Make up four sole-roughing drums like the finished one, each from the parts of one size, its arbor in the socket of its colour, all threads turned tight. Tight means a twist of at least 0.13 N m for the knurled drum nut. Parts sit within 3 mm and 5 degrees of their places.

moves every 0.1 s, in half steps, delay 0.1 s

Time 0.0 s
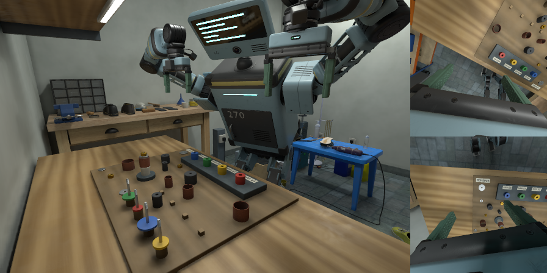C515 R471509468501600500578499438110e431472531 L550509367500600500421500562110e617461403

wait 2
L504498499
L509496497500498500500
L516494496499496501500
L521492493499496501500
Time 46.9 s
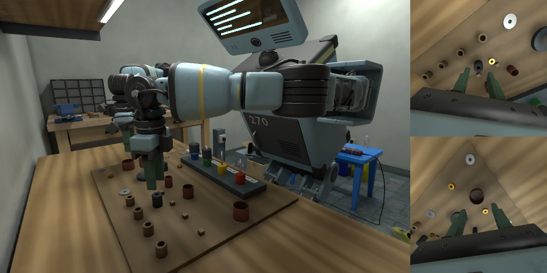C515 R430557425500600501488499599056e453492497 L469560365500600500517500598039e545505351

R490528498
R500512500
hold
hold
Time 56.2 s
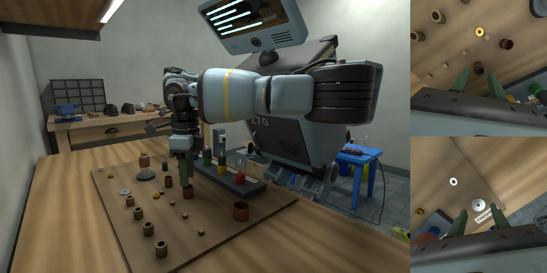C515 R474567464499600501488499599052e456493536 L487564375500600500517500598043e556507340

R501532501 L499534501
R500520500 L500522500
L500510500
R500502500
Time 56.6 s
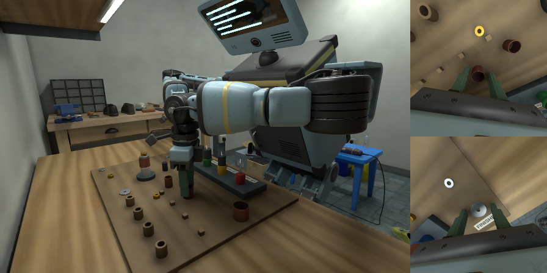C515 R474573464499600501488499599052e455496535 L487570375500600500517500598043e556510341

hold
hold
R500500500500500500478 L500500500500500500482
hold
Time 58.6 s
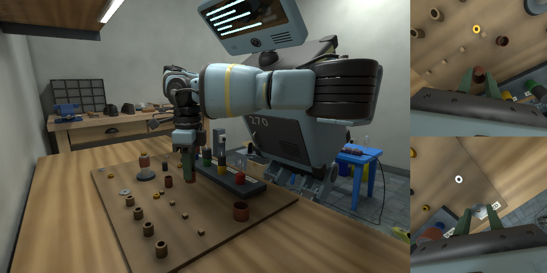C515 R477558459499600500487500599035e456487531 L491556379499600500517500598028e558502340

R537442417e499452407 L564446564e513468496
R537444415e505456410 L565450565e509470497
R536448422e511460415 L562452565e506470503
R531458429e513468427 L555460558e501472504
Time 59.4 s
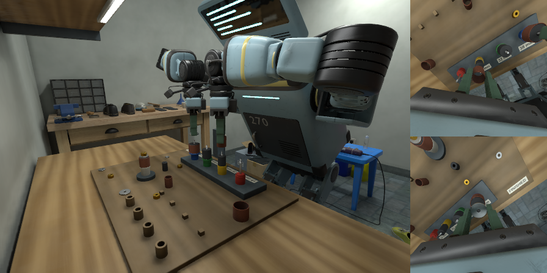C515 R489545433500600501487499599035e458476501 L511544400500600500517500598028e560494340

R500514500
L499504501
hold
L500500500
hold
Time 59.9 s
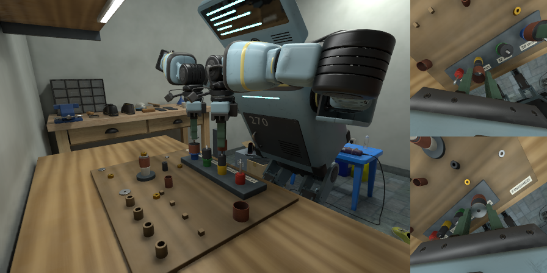C515 R489547433500600501487499599035e458477501 L511546400500600500517500599028e560495340

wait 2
R499506501 L499508501
R499514501 L497514500
R497520500 L499520499
R499520499 L499524499
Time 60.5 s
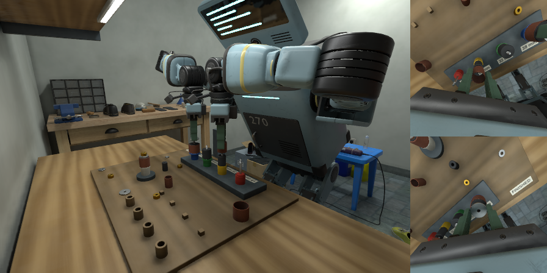C515 R488550433500600501487499599035e457478501 L511548400500600500517500598028e559496339

R500518500 L500522500
R500516500 L500516500
R500508500 L500510500
hold
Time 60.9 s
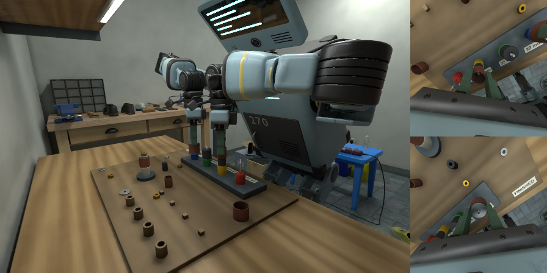C515 R488553433500600501487499599035e457480500 L511552400500600500517500599028e559498339

hold
hold
R500500500500500500512 L500512500
R500498500 L500526500
R500488500 L500530500
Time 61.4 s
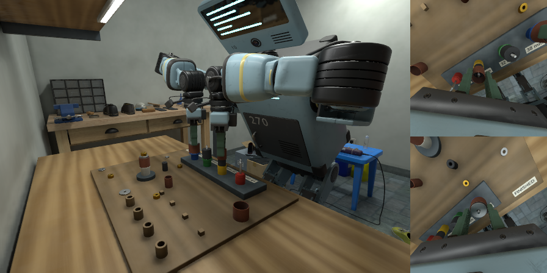C515 R488553433500600501487499599047e457480500 L511555400500600500517500598028e559500339

R497474500 L500526500
R487460498
R475456497500500500491 L500506500500500500511
R449474493e500494517
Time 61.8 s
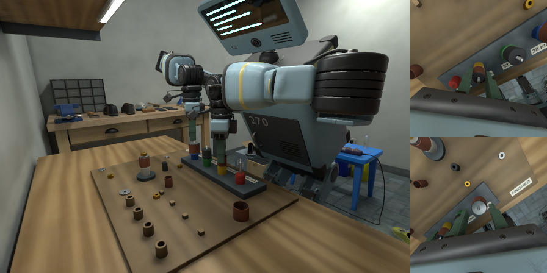C515 R486545433499600501487499599047e457477502 L511558400500600500517500598036e559502339

R424498490e495506515 L500498500
R406514488 L499486499
R400520488 L500472500
R397520488 L499450501e500466506
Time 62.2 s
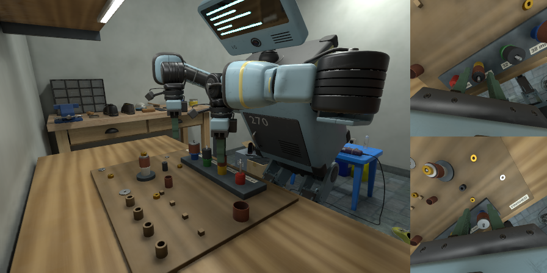C515 R467547430500600501487499599038e456481505 L511555400500600500517500599039e559501339

R397518488 L493438504499500499494
R394518487 L473446509
R396522489 L451472519
R396520486500500503500 L427492528
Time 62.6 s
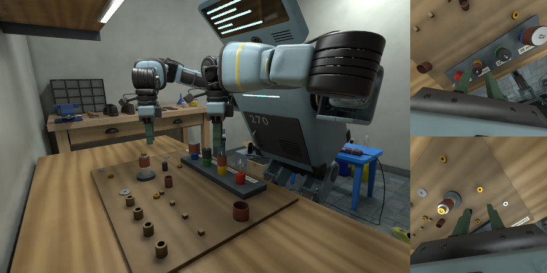C515 R445551428500600501487499599038e454487503 L506545402500600500517500599033e555494343

R396518486 L411506535
R397518485 L403514537
R398518486 L403516537e437504571
R404518486e507526446 L407516536
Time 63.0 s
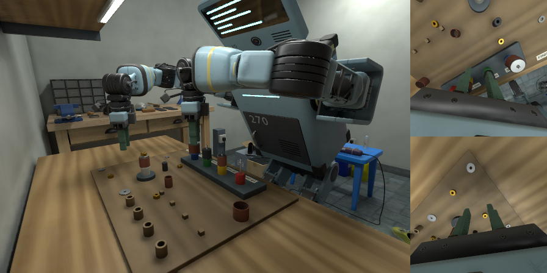C515 R423555425500600501487499599038e453493495 L486547410501600500517500598033e541496357

R411516488e510526438 L411514535
R430518487 L414514532
R449540490 L419526531501500501500
R469540494 L437538524
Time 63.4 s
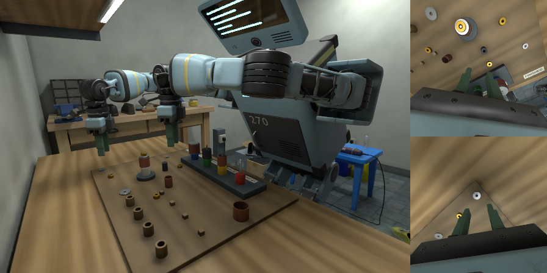C515 R407561424500600501487499599038e456500483 L468551417501600500517500598033e531498373

R487530495 L463552513
R497516497 L484548504
L497534500
L500518500
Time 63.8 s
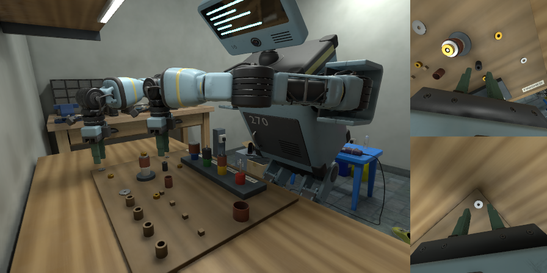C515 R405565423500600501488499599038e456503480 L463560419501600500517500598033e528504378

L500508500
hold
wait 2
R500508500 L500508500
R500518500 L500520500
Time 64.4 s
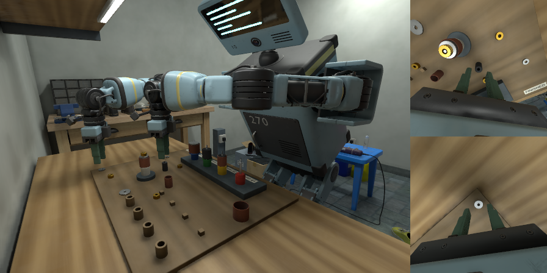C515 R405565423500600500488500599038e456503481 L463561419500600500517500598033e528505378

R500532500 L500534500
R500536500 L500540500
R500532500 L500532500
R500520500 L500520500
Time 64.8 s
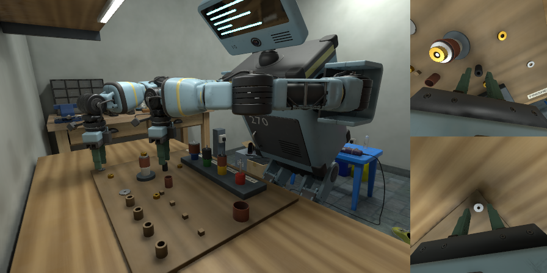C515 R405572423500600501488499599038e456507480 L463568419500600500517500598033e528509377

R500508500 L499510501
hold
L500500500
R500500500500500500479 L500498500500500500480
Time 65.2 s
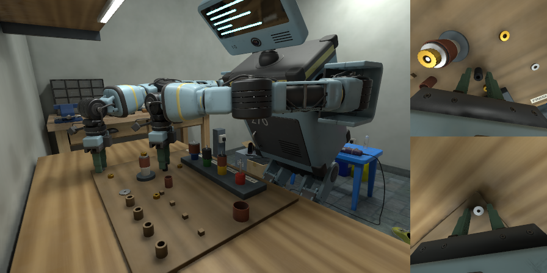C515 R405573423500600501488499599038e456508480 L463570419500600500517500598033e528510378

hold
L500500500
hold
hold
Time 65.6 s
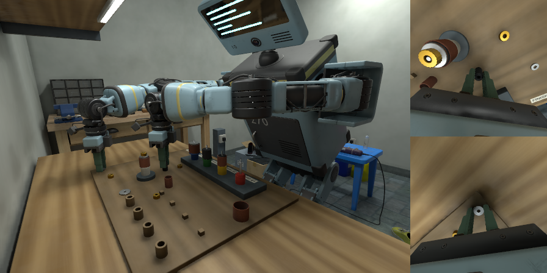C515 R405573423500600501488499599023e456508480 L463570419500600500517500598017e528510378

R500500500500500500493 L500500500500500500494
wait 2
L500486500
L501470499e503474497
L510446493e505466487
L523434486e516460471
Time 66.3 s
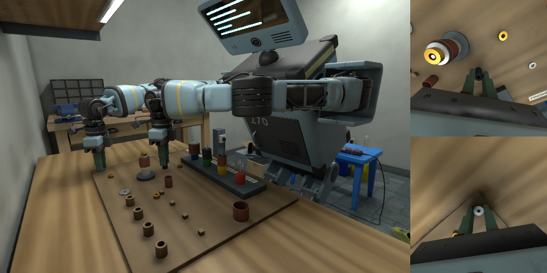C515 R405573423500600500488499599023e456508480 L463565418500600500517500598017e529505377

L550438472
L575448457
L589462448
R501500499 L592462446
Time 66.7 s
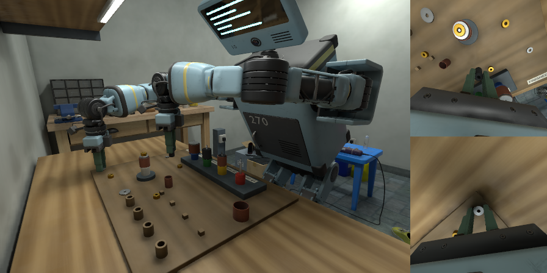C515 R405574423500600501488499599023e456508480 L475553412500600500517500598017e537499361

Re499500499 L593464447e568476421
L595464446e573472428
L593464447
L592464446
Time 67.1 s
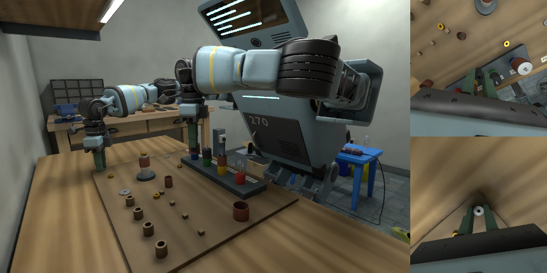C515 R406573423500600501488499599023e456507480 L495545400500600500517500598017e553494345

L592466446
L590466447499500499500
L582472453
L570484461e573494466
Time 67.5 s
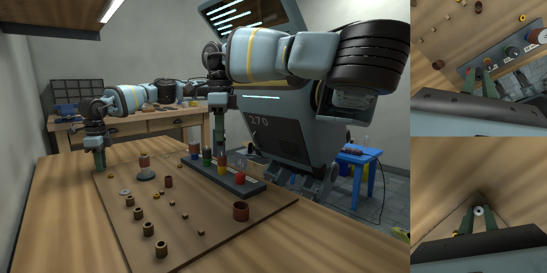C515 R406574423500600501488499599023e456507480 L514538389499600500517500599017e571492334

L547514471e550508477
L526538484e527520485
L510542493e513520490
L501528499
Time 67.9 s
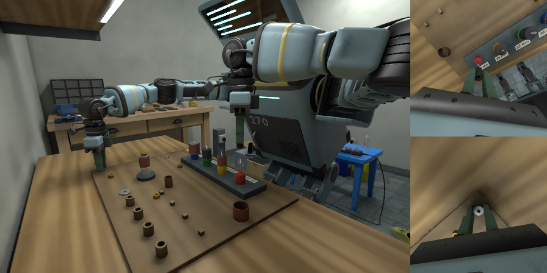C515 R406573423500600501488499599023e456508480 L523541384500600500517500598017e578495330

L500514500
hold
L500502500
hold
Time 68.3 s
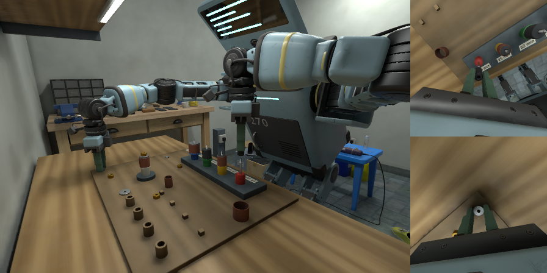C515 R405574423500600501488499599023e456508480 L523544384500600500517500598017e578496330

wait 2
L500508500
L500518500
L500522500
L500518500
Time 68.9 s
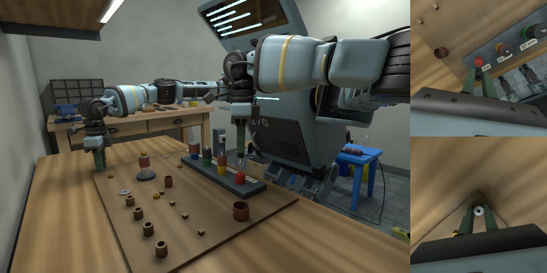C515 R405574423500600501488499599023e456508480 L523547384500600500517500599017e578497330

L500512500
hold
hold
hold
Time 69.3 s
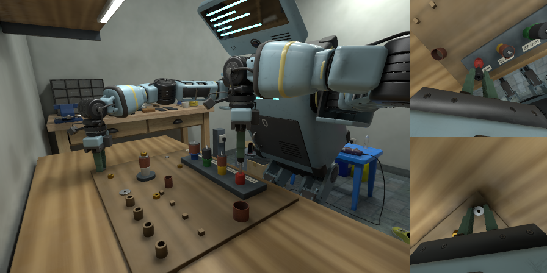C515 R405574423500600501488499599023e456508480 L523549384500600500517500599018e578498330

R500484500 L500510500
R500466500 L500520500
R500436500 L500532500
R503416500 L500540500
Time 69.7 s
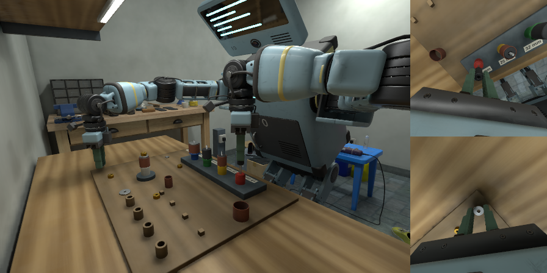C515 R405566423500600500488500599023e456504481 L523553384500600500517500599018e578500329

R517414498 L500534500
R537430492 L500522500
R568456485 L500510500
R595478481 L500504500500500500511
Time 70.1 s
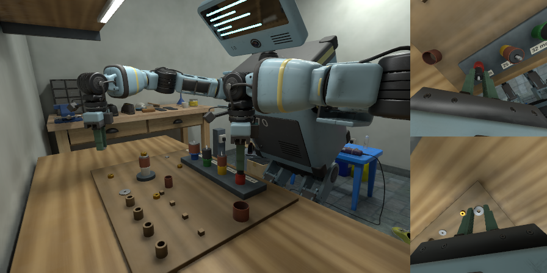C515 R413551421499600501488499599023e456495485 L523558384500600500517500598018e577503329

R611488477e501460533
R612488476e505462520 L500498500
R612488476e506472506 L500486500
R614490477 L500472500
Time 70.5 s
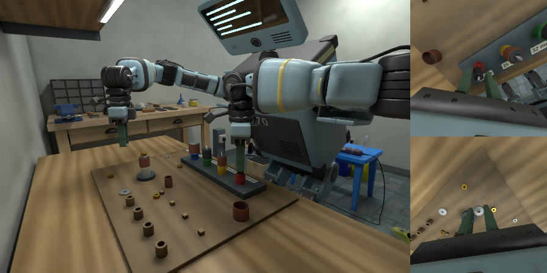C515 R437548416499600501487499599023e456487490 L523557384500600500517500598029e578502329

R614488477 L499450499
R615488476 L502440493500500500521
R614488475 L498454474
R614488475 L494480450
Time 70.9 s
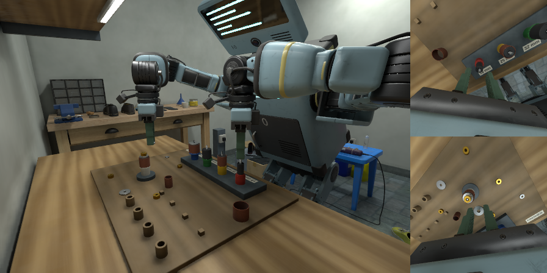C515 R461545411499600501487499599023e459482487 L523547381500600500517500598049e579498329

R611488474 L489506428
R611488474e528472460 L487524411e543516487
R611490477 L488534404
R611488477 L488536406
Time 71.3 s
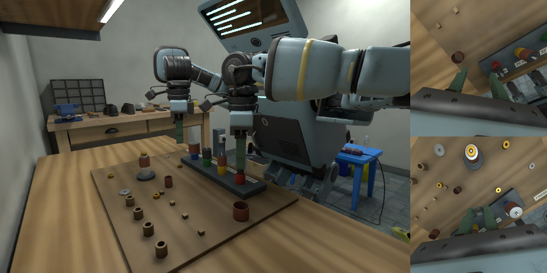C515 R485543406499600501487499599023e464477478 L520550363500600500517500598050e587501326

R608488477499500499500 L492542428
R602490477 L493548452
R584506481 L496540476
R560524487 L499528493
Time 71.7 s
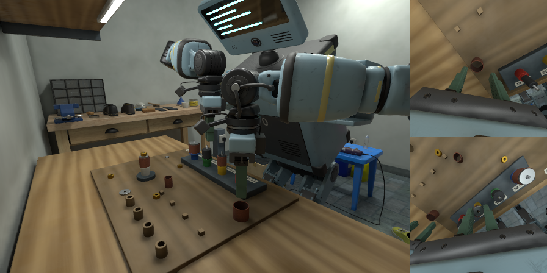C515 R507542401499600501487499599023e472474468 L519559352501600500517500598050e591506325

R531530495 L499514501
R510526499
R500516500
R500506500 L500498500
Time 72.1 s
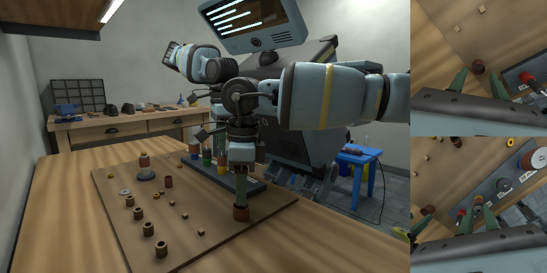C515 R511547400499600501487499599023e473476464 L519561352500600500517500598050e591507325

hold
hold
hold
R501506499 L499510499
R503512500 L500520497
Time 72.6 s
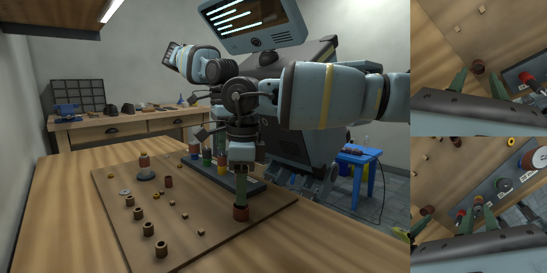C515 R511547400499600500487499599023e473476464 L518562352500600500517500598050e591507325

R503518500 L501534499
R501520501 L500538500e500510500
R500520500 L500534500
R500516500 L500520500
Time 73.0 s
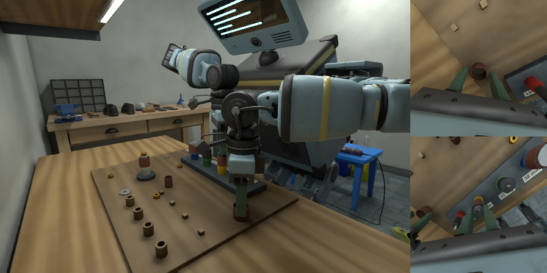C515 R511551400499600501487499599023e473478463 L519569352500600500517500598050e591510325

R500510500 L500510500
hold
hold
L500500500500500500482
hold
